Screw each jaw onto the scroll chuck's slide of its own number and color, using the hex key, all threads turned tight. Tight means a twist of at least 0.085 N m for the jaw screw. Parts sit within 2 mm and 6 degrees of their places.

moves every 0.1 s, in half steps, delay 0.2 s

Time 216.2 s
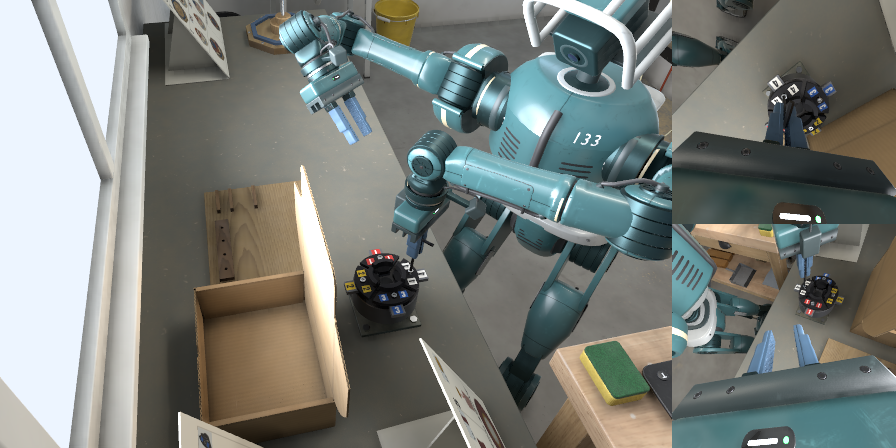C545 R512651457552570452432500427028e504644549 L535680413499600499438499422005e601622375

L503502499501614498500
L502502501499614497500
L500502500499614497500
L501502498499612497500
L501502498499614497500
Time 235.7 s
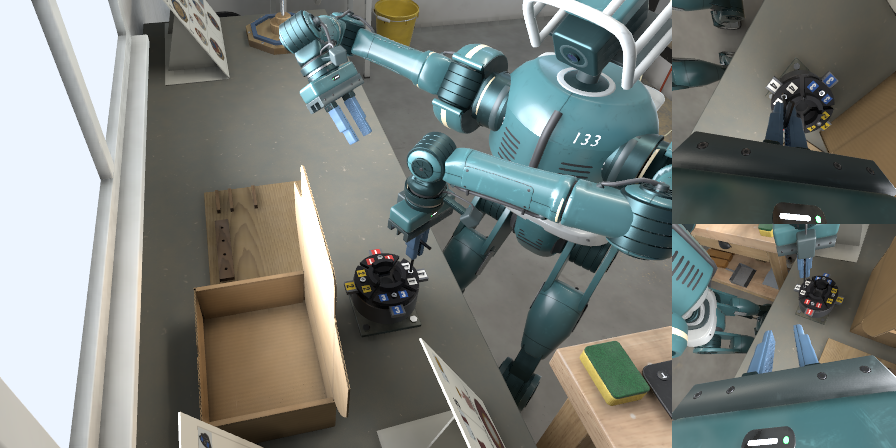C545 R511651457552570452432500427028e504644549 L535681413499600500416499446005e601621375

L503502499500616496500
L503502499500616496500
L501502498499616497500e496514498
L501502498499616497500
L501502498499616497500
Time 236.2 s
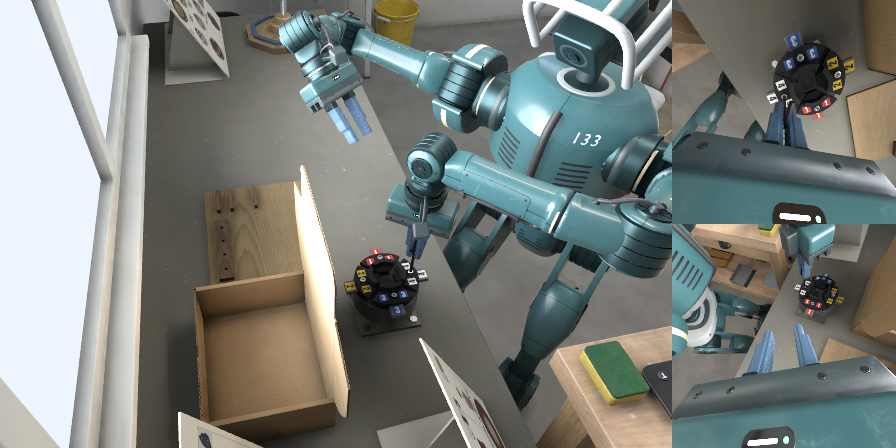C545 R511651457552570452432500427028e504644549 L535681413499600500414499551005e600628373

L501502498499610497500
L501502498499568497500
hold
hold
L501502498498500499500
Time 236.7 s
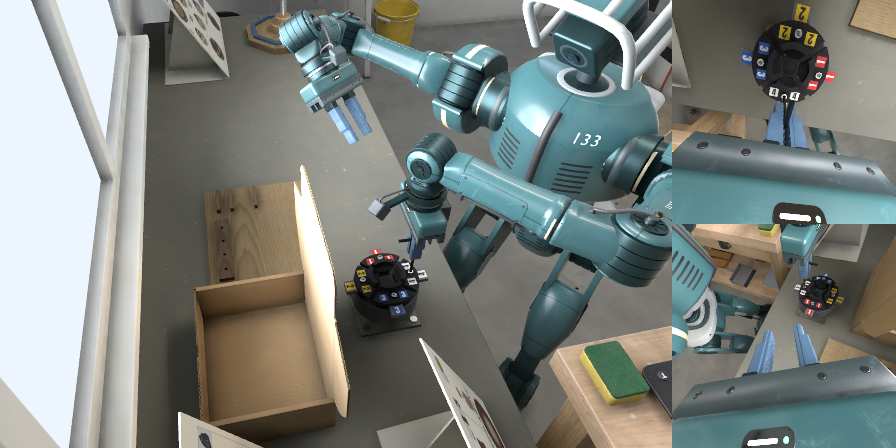C545 R511651457552570452432500427028e504644549 L535681413500600500482500598005e599631373

hold
L501500498
L501490498498494499500
L503480499498486499500
L503482499500458500500
L500492500500428500500
L500500500500406500500e505480503
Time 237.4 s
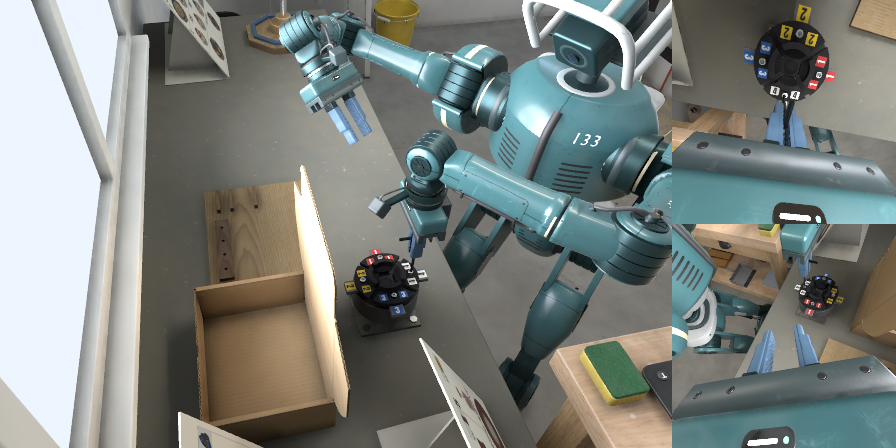C545 R511651457552570452432500427028e504644549 L535679413500600500478501598005e599630373

L502500501499392502500
L502500501499386502500
L500500500501386503500
L499500502501386503500
L501500503500386500500
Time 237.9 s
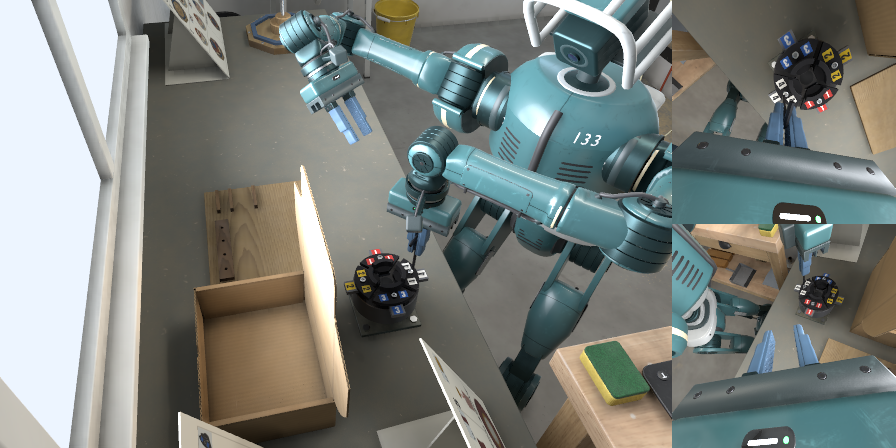C545 R512650457552570452432500427028e504644549 L536678413500600499410500545005e600625374

L501498503500386500500e503474511
L499500502499386502500
L500500500499388502500
L500500500500386500500
L499500502502386501500
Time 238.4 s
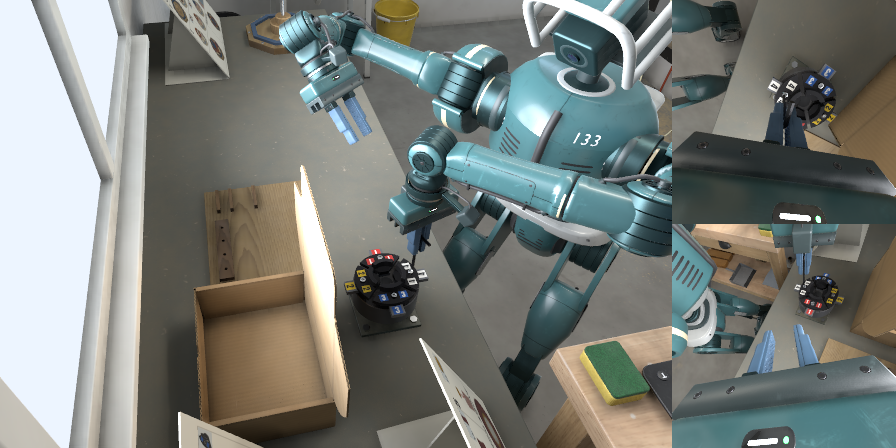C545 R512651457552570452432500427028e504644549 L536678413500600499419500442005e601620376

L497498501499386502500e505470516
L500498500499386502500
L500498500499386502500
L498500499500384500500
L497500501500384500500
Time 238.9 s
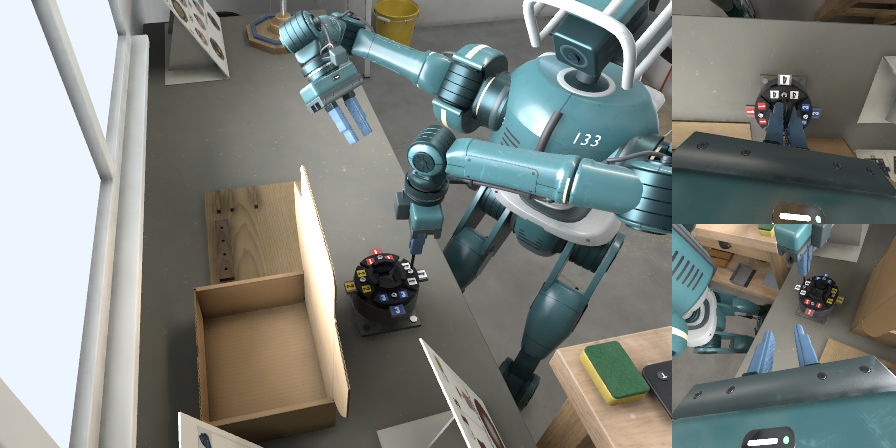C545 R512651457552570452432500427028e504644549 L535678413500600499502499400005e602613379

L500500500500386500500
L500500500499394502500e505470525
L498500499500436500500
L500500500500478500500
L501500498500496500500
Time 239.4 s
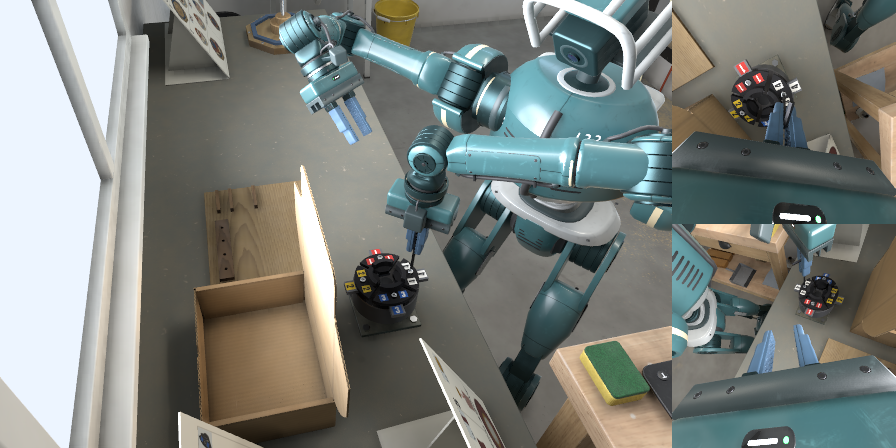C545 R512651457552570452432500427028e504644549 L535678413500600500593500464005e603606385

hold
hold
L498502499
L499506497
L501508498
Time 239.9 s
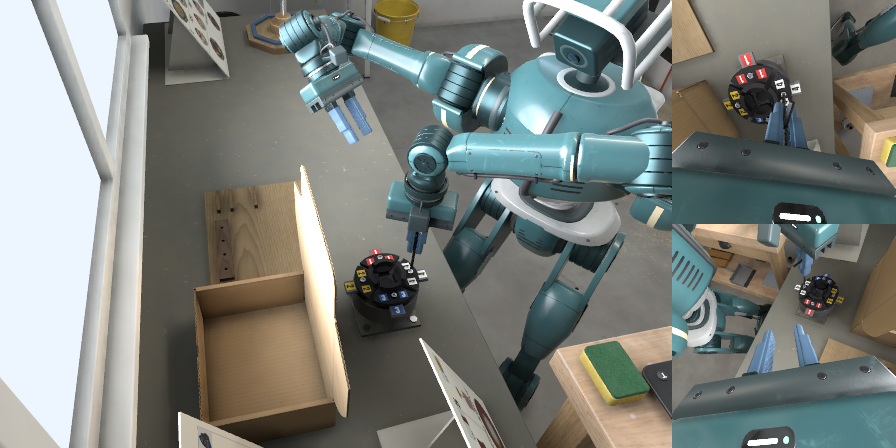C545 R512651457552570452432500427028e504644549 L535678413500600500597500474005e603605386

L500508500
L500510500
L500510500500506500500
L500506500500534500500
L500502500500568500500
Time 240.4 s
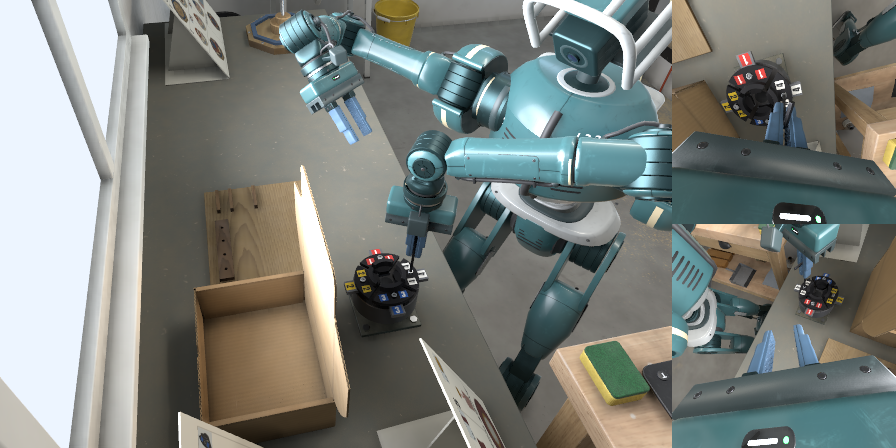C545 R512651457552570452432500427028e504644549 L535680413500600500596500473005e603606385

L500502500500590500500
L500502500500602500500
L500502500500606500500
L502502501501606498500
L502502501501606498500e498520487
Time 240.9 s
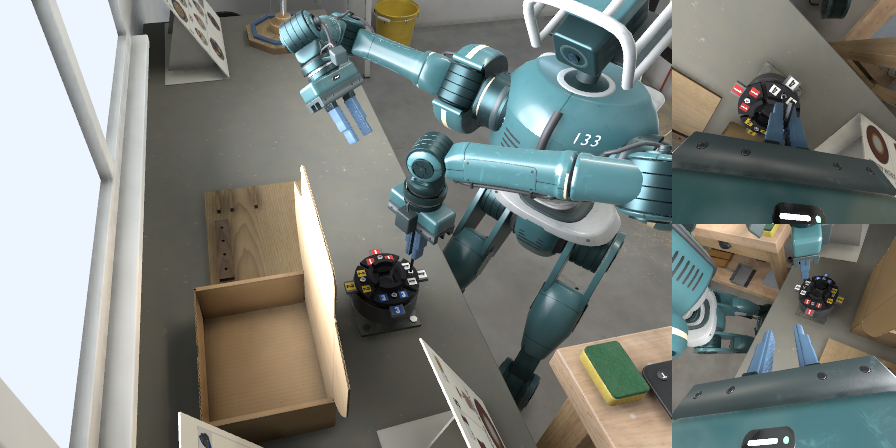C545 R512651457552570452432500427028e504644549 L535681413500600500561500421005e602611381

L502502501501606498500
L502502501501606498500
L502502501501608498500
L503502499501606498500
L503502499501606498500
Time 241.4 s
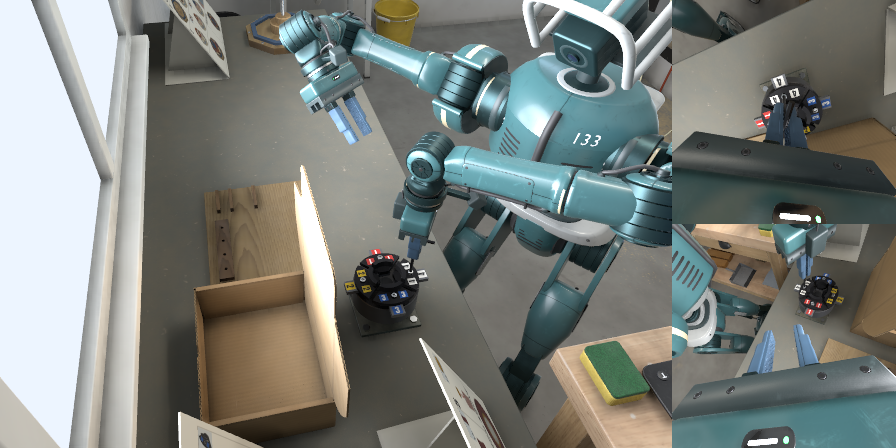C545 R511651457552570452432500427028e504644549 L535681413500600499456499410005e601618377

L503502499501606498500
L503502499499606497500e496514495
L503502499499608497500
L503502499499608497500
L501502498499606497500
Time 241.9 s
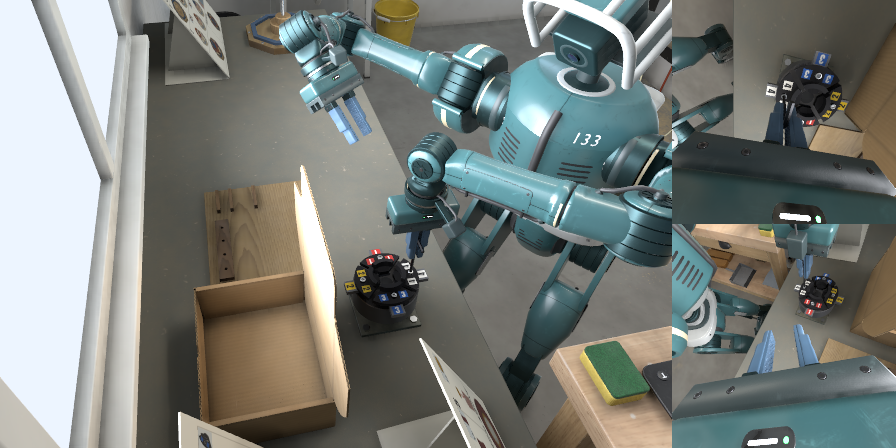C545 R511650457552570452432500427028e504644549 L535681413499600500402499479005e601624374

L501502498499606497500
L501502498499606497500
L501502498499606497500
L501502498499606497500
L501502498499600497500e497506501
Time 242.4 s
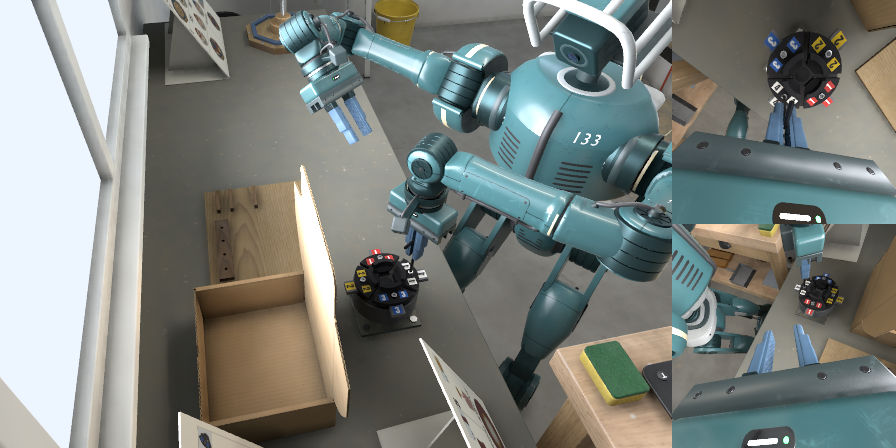C545 R511651457552570452432500427028e504644549 L535681413499600500431499573005e600629373

L501502498499562497500
hold
hold
L501502498498500499500
hold
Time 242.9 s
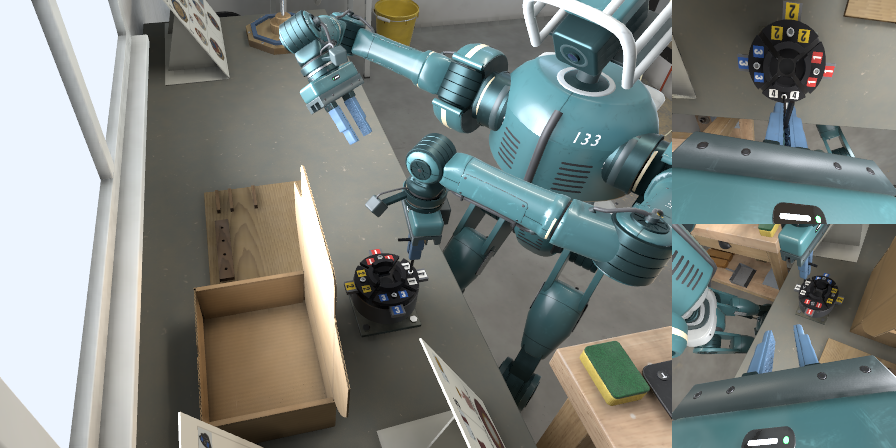C545 R511651457552570452432500427028e504644549 L535681413500600500492499600005e599631373

L501500498
L501490498498494499500
L501480498498486499500
L501482498498458499500
L502494501500428500500
L502500501500414500500
L500498500499408502500
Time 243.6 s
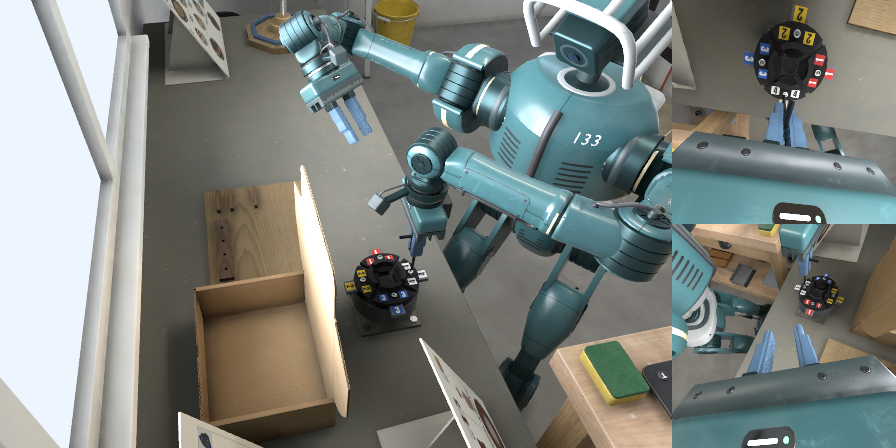C545 R512650457552570452432500427028e504644549 L535678413500600500477501597005e599629373

L500498500499406502500
L502500501501406503500
L500500500501404503500e505482503
L500500500500404500500
L501500503500406500500
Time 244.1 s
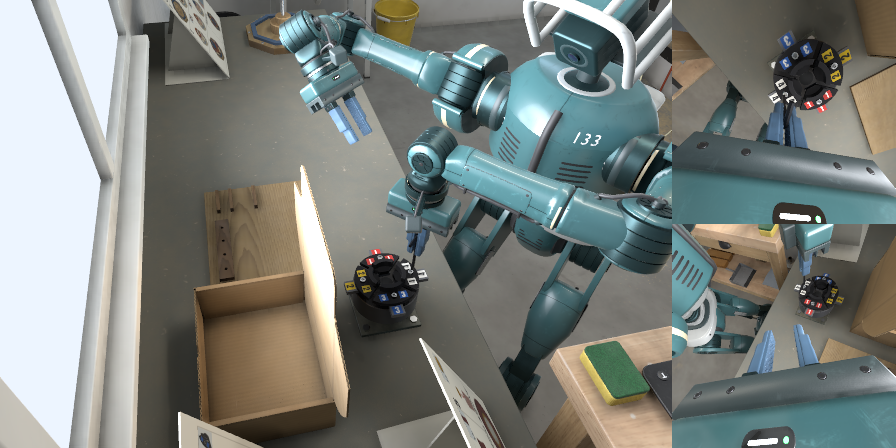C545 R512651457552570452432500427028e504644549 L535678413500600499416500554005e600626374

L499500502500406500500
L499500502501404503500
L500500500499410502500e505478507
L502500501500444500500
hold
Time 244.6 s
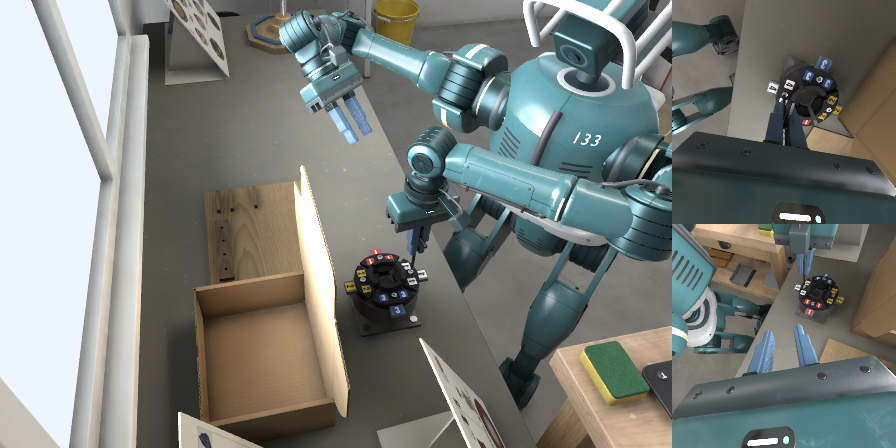C545 R512651457552570452432500427028e504644549 L535678413500600500405500467005e601621375

hold
L500500500500500500500
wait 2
L498502499
L496504498
L498506499
L500508500
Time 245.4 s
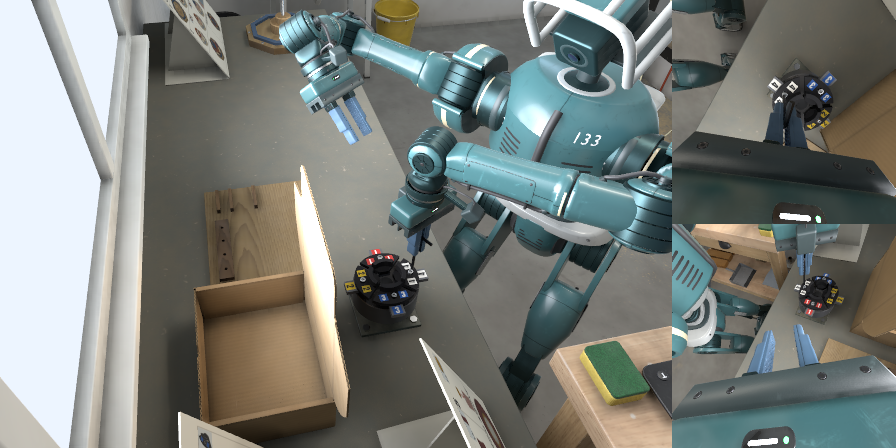C545 R512651457552570452432500427028e504644549 L535678413500600500422500438005e601619376

L500510500
L500512500500504500500
L500508500500534500500
L501502498500566500500
L500502500501582498500
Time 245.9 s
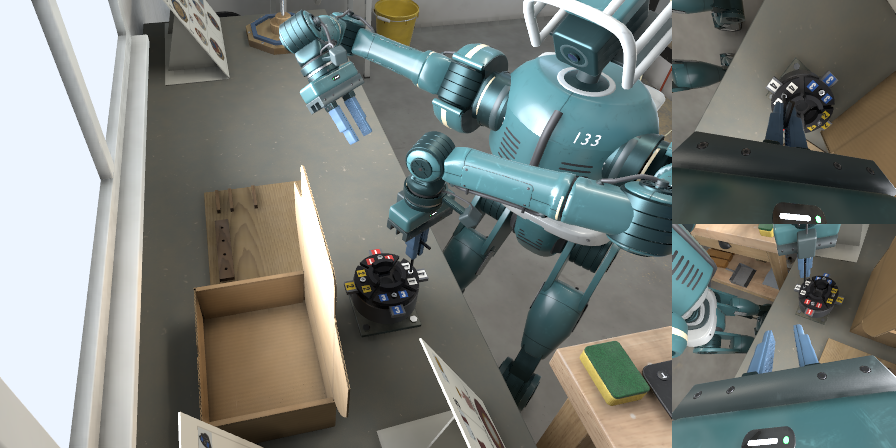C545 R512651457552570452432500427028e504644549 L535680413500600500422500438005e601621376

L500502500499586497500
L500502500498588499500
L500502500500588500500
L500502500501586498500e499510497
L500502500501582498500
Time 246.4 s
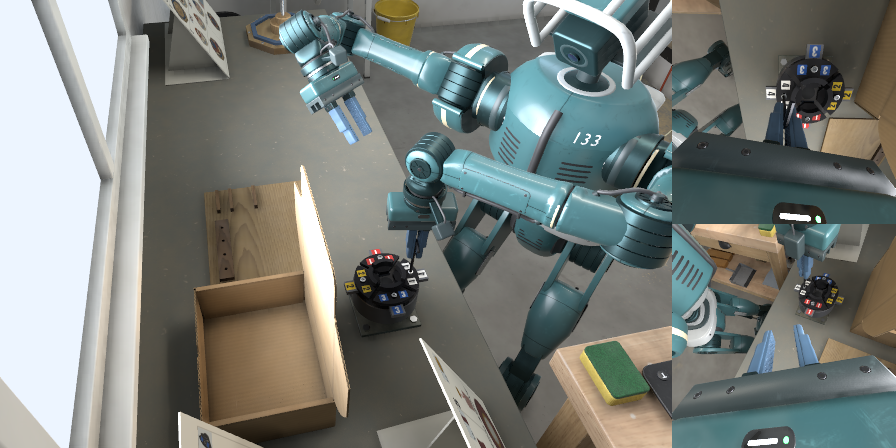C545 R512651457552570452432500427028e504644549 L535681413500600499400500499005e600625374

L500502500501564498500
L500502500500546500500
L500502500500536500500
L500502500500532500500
L500502500498532499500
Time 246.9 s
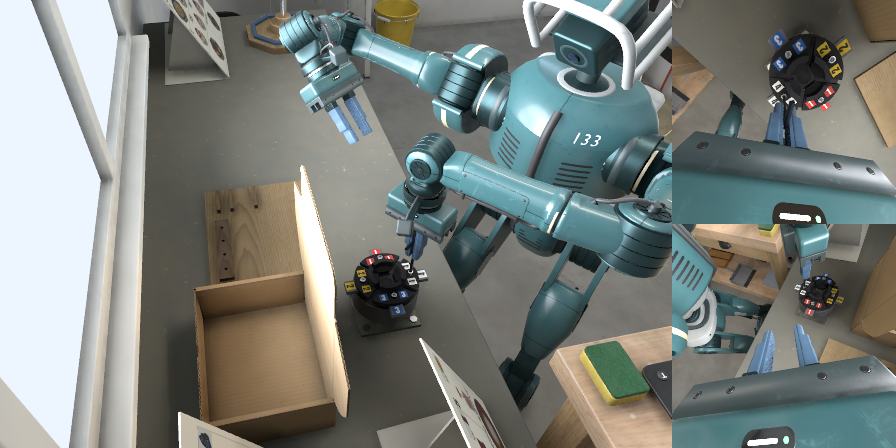C545 R512651457552570452432500427028e504644549 L535681413500600500426500567005e600628374

L500502500498532499500
L500502500501520498500
hold
L500500500500496500500
hold
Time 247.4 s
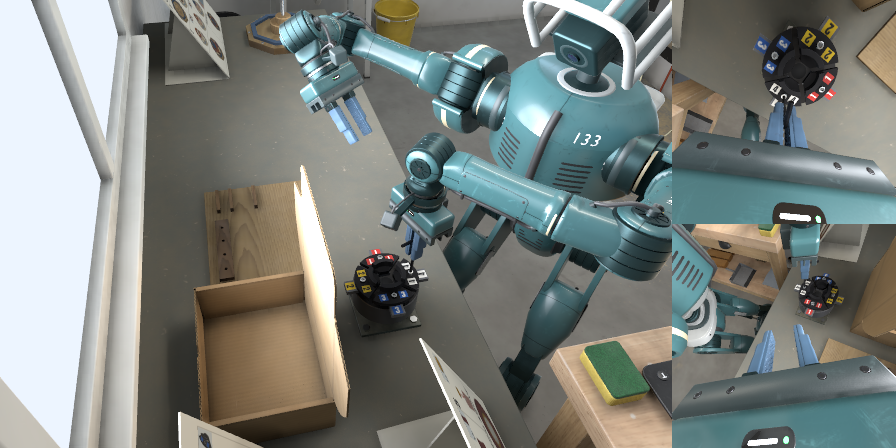C545 R512651457552570452432500427028e504644549 L535681413500600500447500585005e599629373

hold
hold
hold
L500492500498492499500
L500484500498480499500
L500478500499458502500
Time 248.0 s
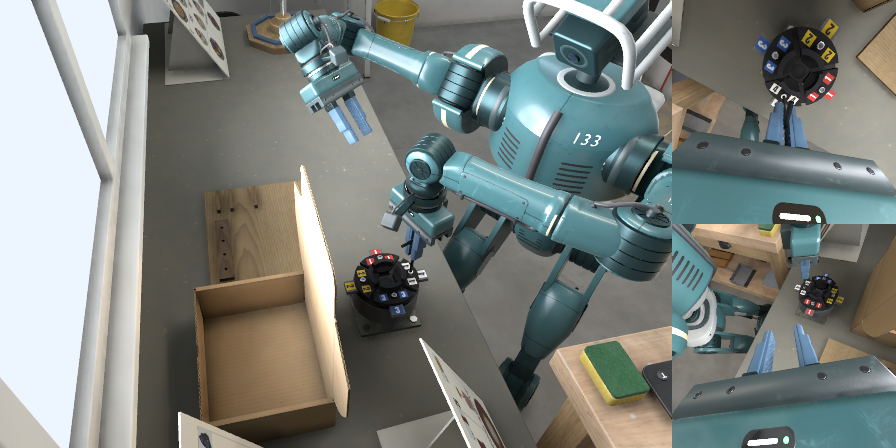C545 R512651457552570452432500427028e504644549 L535681413500600500445500584005e599629373

L500482500499438502500
L500484500500422500500
L500482500502412501500
L502482501501408503500
L502482501501408503500
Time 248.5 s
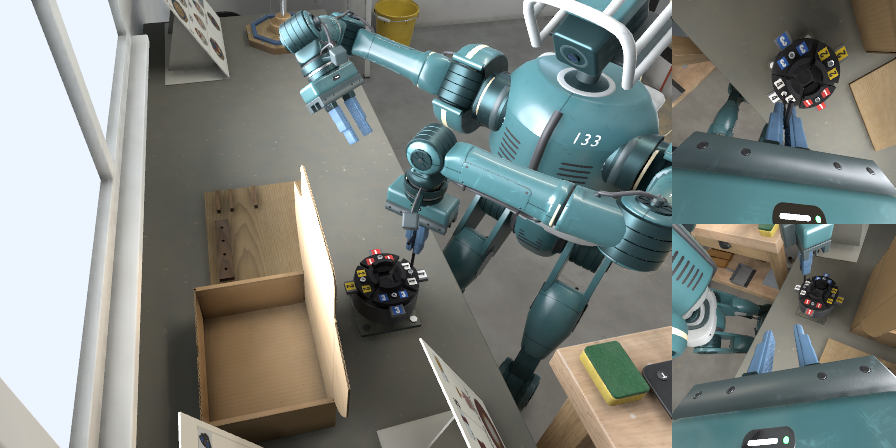C545 R512651457552570452432500427028e504644549 L535676413500600499414501550005e600625375

L501482503505408503500e512472504
L501482503510408507500
L503482504513410509500
L503484504519410508500
L503486506523412508500
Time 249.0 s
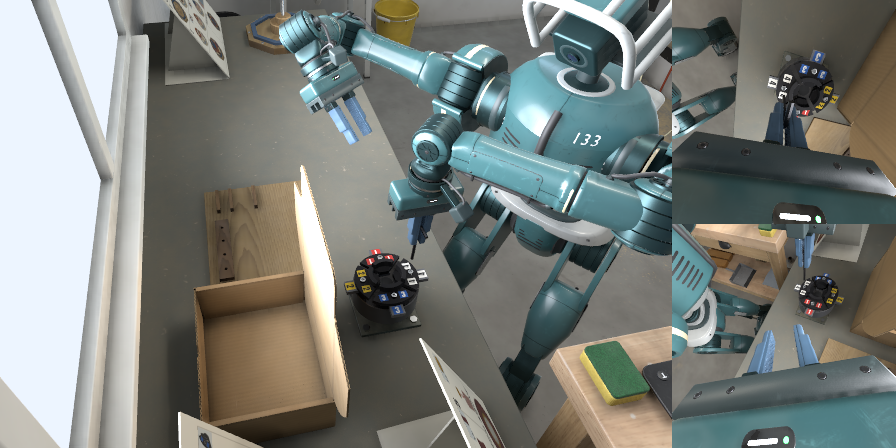C545 R511651457552570452432500427028e504644549 L535671414497600502406498466005e603619375

R501500498 L505486507529412509500
R506504489 L505484507534414509500e547490471
R514510478 L504484509539418508500e549492472
R524518460 L504486509545420506500e553500469
R534524441 L506488510550422504500
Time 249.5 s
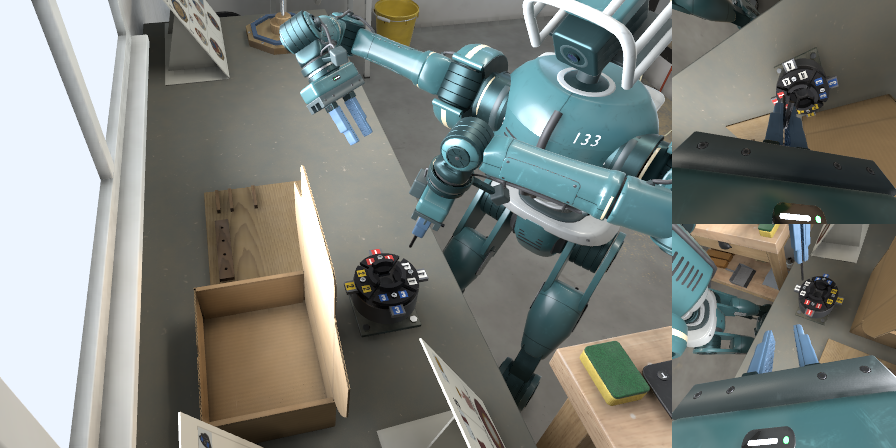C545 R512651457552570452432500427028e504644548 L536668415483597516456507411005e613616369

R540528426 L505486512554424502500
R545530422 L502488513556430496500
R543530425 L499494515557436495500
R537526436 L496500516554446493500
R527518453 L491506516537464495500
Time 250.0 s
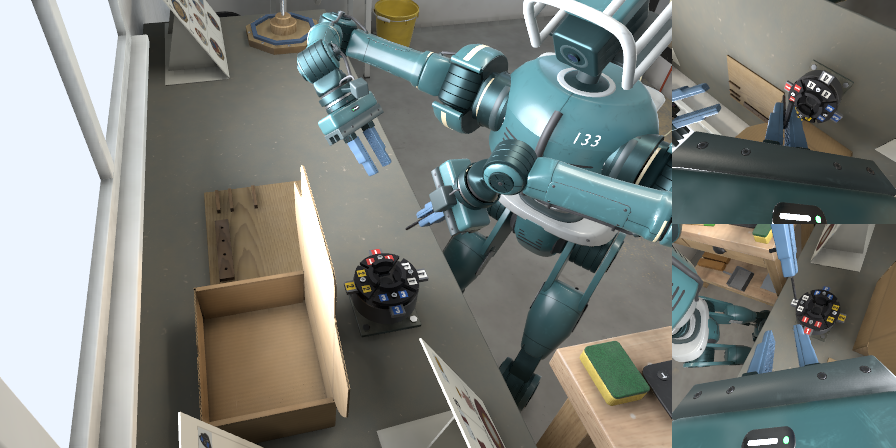C545 R522658440552571452432500426028e498640538 L537663418458582539530553421005e627617361

R518512471e494486474 L488512514520482497500
R507506488 L493508510507494499500
R502502496500500500500
R500500500
hold
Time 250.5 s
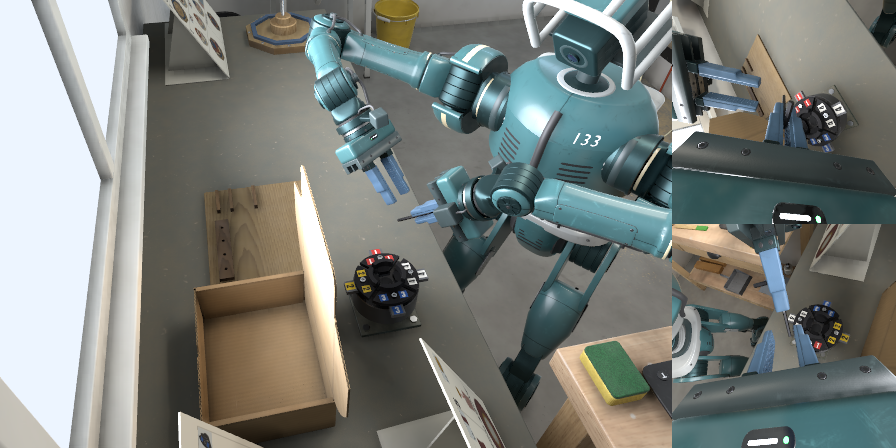C545 R528662429552571452432500426028e495636529 L535665422448571548552571451005e630620359

R501500498
R505506491 L500500500500498500500
R511514483
R519524478
R522528476
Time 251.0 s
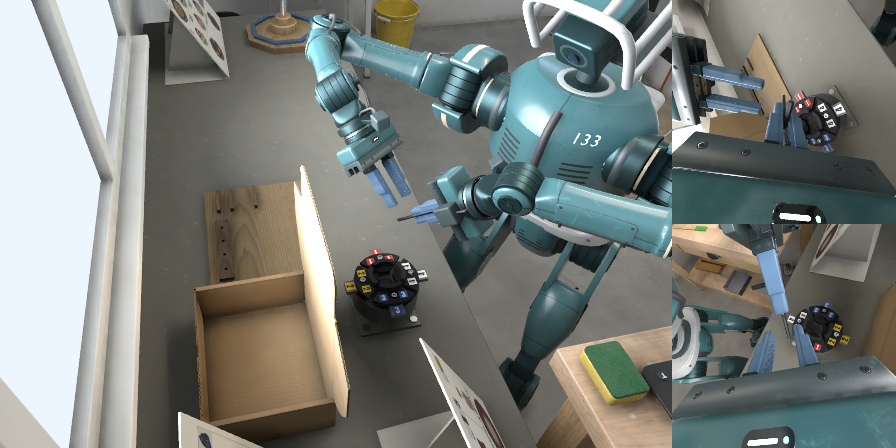C545 R529663427552571452432500426028e495636528 L535665422447571547552571452005e630619359

R520526479
R515520485
R508512493
hold
hold
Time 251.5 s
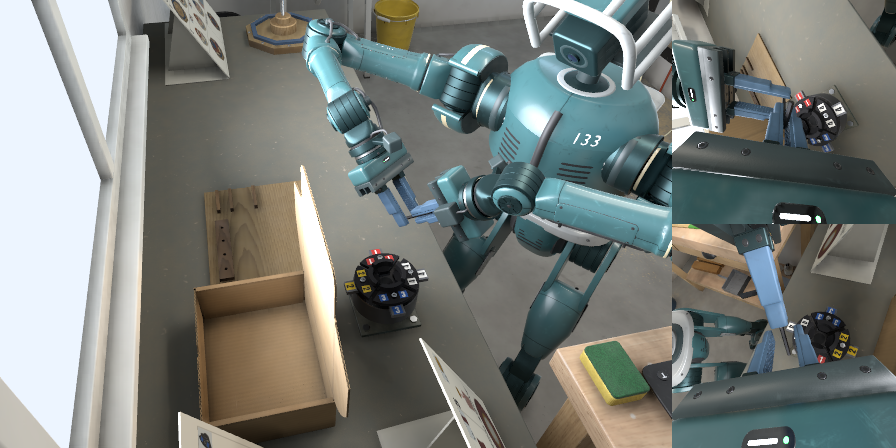C545 R534670422552571452432500426028e493636523 L535665422447571547552571452005e630619359

R500500500500500500472
hold
hold
hold
hold
hold
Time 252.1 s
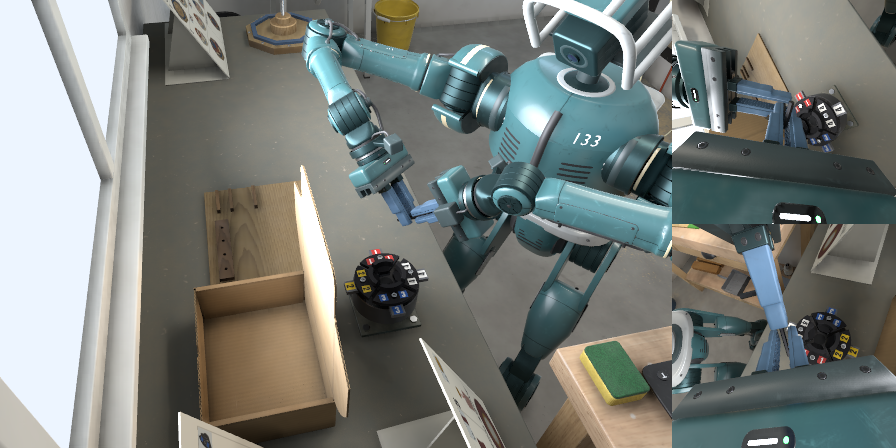C545 R534670422552571452432500426013e493636523 L535665422447571547552571452005e630619359

hold
hold
L500500500500500500523
hold
hold
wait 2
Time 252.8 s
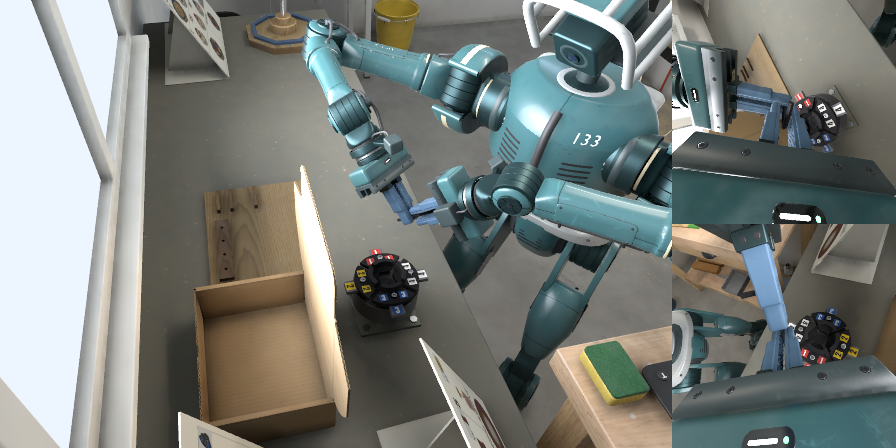C545 R534670422552571452432500426005e493636523 L535665422448571547552571452017e630619359

hold
L505496496
L510486490
L522468480
L538450468
R495500504503504499500 L548438458500500500540
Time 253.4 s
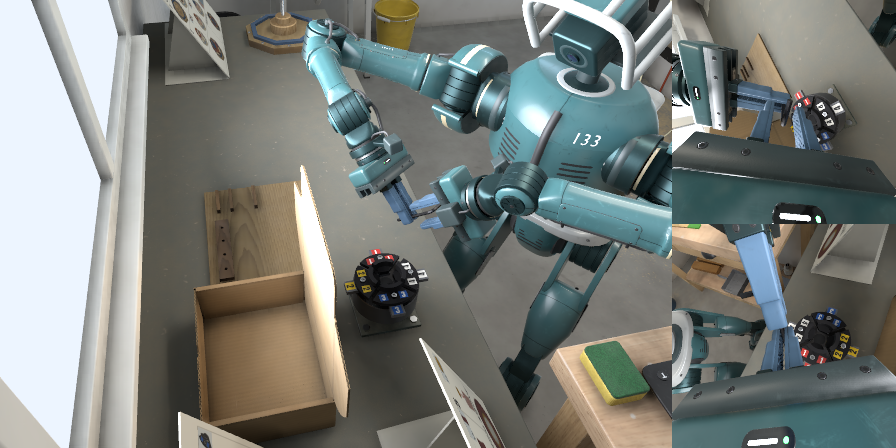C545 R534670422552571452432500426005e493636523 L536663421447571547552571452028e632619358

R487502511508508498500 L549434456500500500540
R473506524515514497500 L541444463500500500540
R458510539523524494500 L527462476500502500540e531492501
R446512550529530493500 L514480487501502498540e515494501
R441512555532534492500 L505494496501500498540
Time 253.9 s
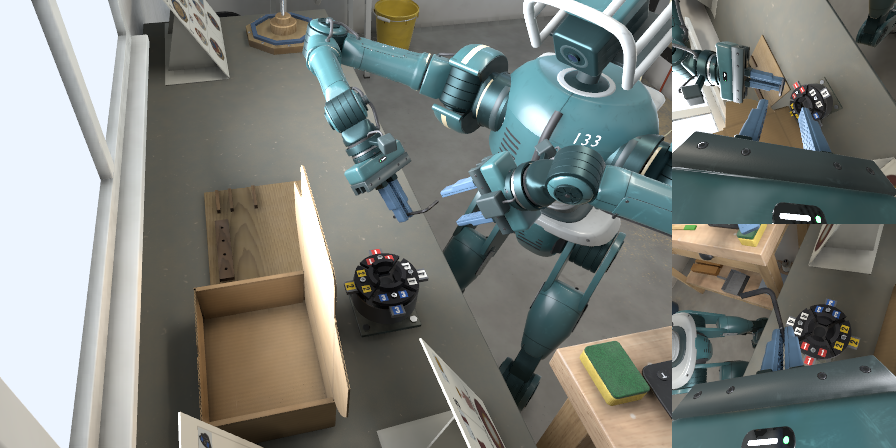C545 R531670425550573453428505431005e494637525 L548648411447570547552571452049e646619356

R437514557534538491500 L500500500500500500540
R437514557535538494500 L500500500500500500534
R437514557534538496500
R434514555531542497500
R435514553529542497500
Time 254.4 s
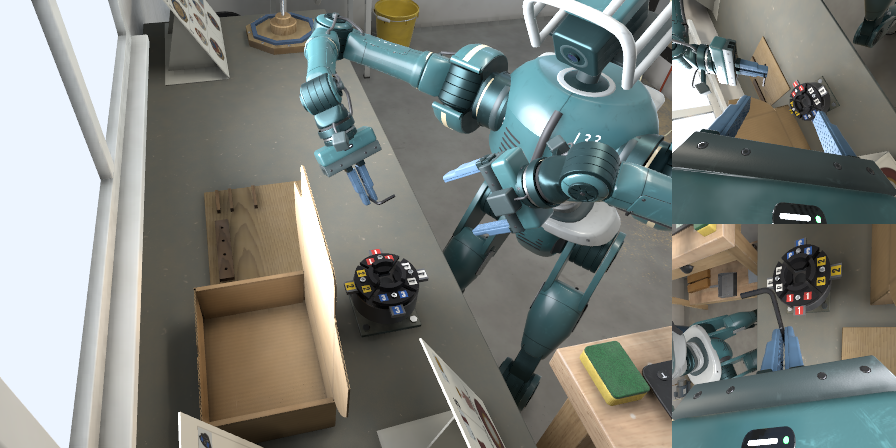C545 R515674440542582461411528463005e497639536 L550645409448571548552571452094e649618356

R435514553529542497500e510502519
R433514552529542497500e509500516
R433512552528542499500
R431512552527544501500
R432512550526546503500
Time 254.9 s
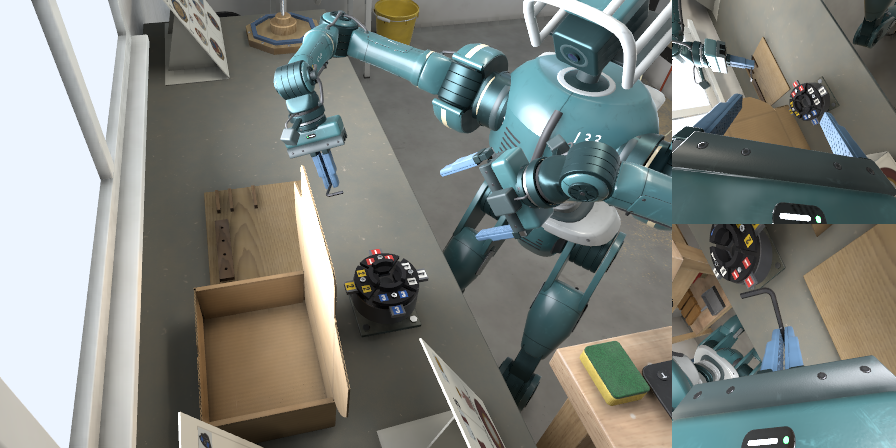C545 R497678455531590470407535510005e500641542 L550645409448571548552571452110e649618356

R433514548523544503500
R429514548523546503500
R427512547522546505500
R430512546519546506500
R428512545519548506500
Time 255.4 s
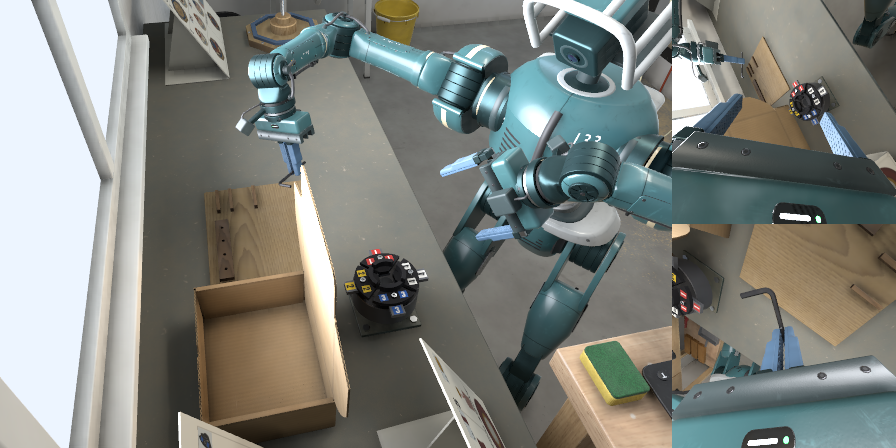C545 R477681469520596481421527556005e501643544 L550645409448571548552571452110e649618356

R428512545519546508500
R428514545518546510500e496490491
R429520543515546510500
R437530536513542509500
R451546528510532507500
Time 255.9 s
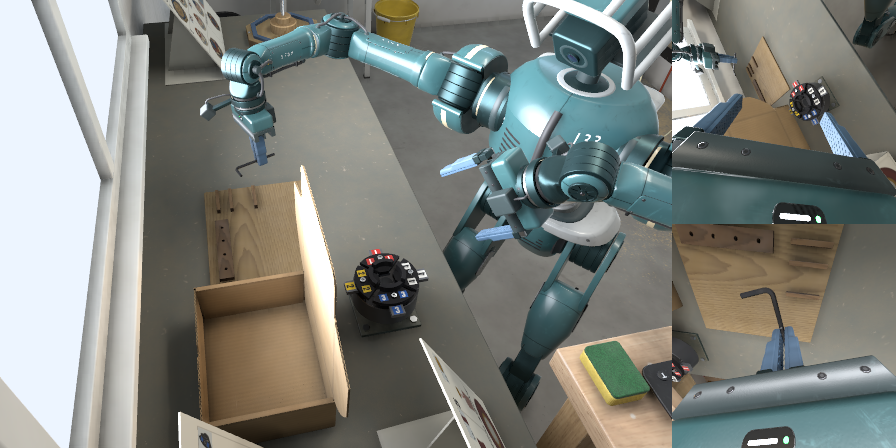C545 R460684481509599492449512585005e501642543 L550645409448571548552571452110e649618356

R467554519505520507500
R480560512504512505500
R490562506503506504500
R497562501
R500558500
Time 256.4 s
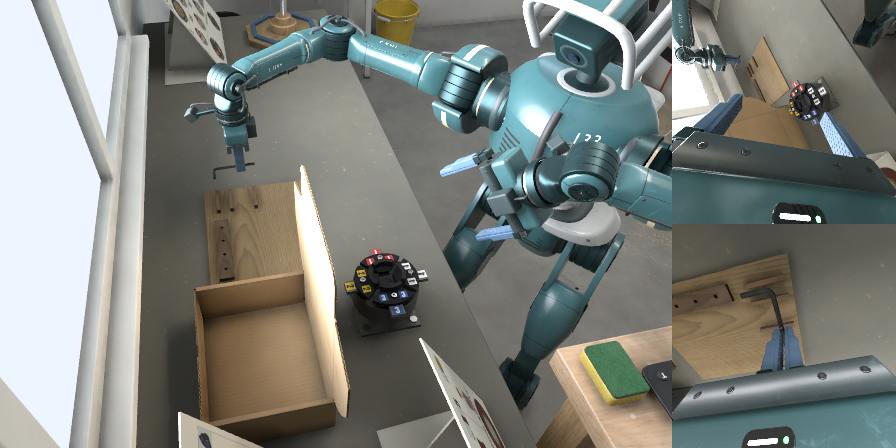C545 R446697489501600500478500598005e500643541 L550645409448571548552571452110e649618356

R500546500
R501528498
R501512498
hold
hold
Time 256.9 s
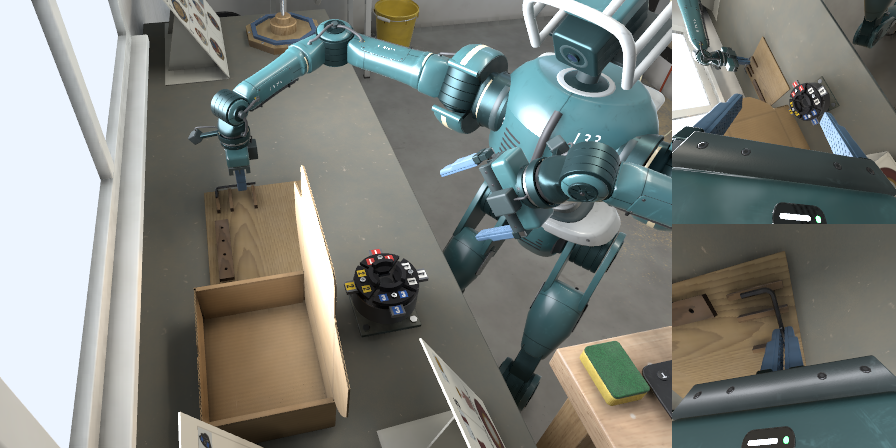C545 R445711489500600500479500598005e499645541 L550645409448571548552571452110e649618356

R500498500
hold
hold
R500498500
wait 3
R500502500
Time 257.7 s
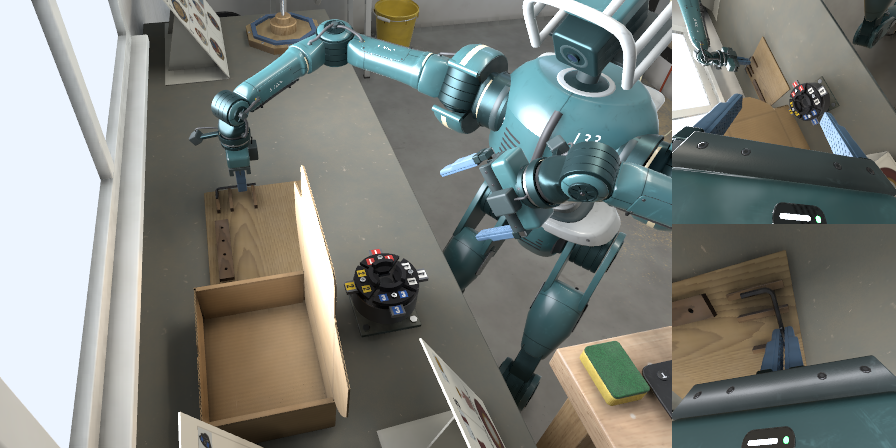C545 R445711489500600500479500598005e499645541 L550645409448571548552571452110e649618356

R500506500
R500510500
R498510499500502500500
R500510500
R500510500
R499510502
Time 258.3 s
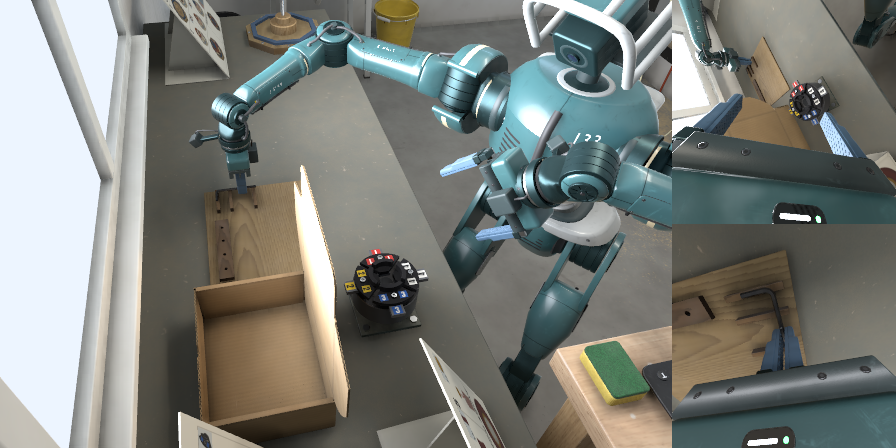C545 R445713489500600500479500598005e499646541 L550645409448571548552571452110e649618356

R500510500
R500500500
hold
hold
hold
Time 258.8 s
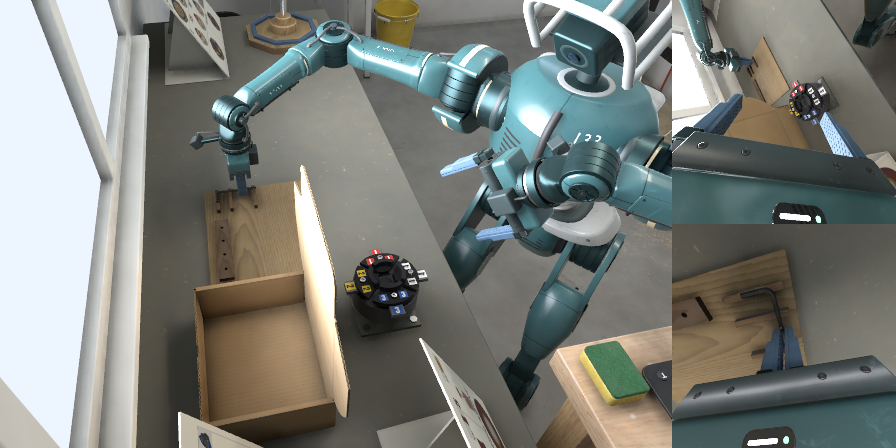C545 R445714489500600500479500598005e499646540 L550645409448571548552571452110e649618356

hold
hold
R500500500500500500521
hold
hold
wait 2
